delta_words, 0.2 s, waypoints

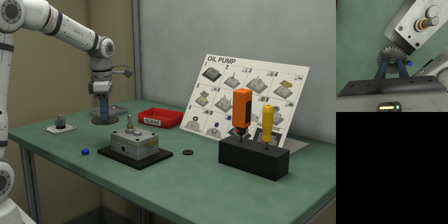R -216 386 1266, 0 100 0, 2 0 -100, 29. Camera 491, -1 29 96, 100 2 0

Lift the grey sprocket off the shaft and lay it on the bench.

R left 23 down 44 away 20 ccw 1 close 28
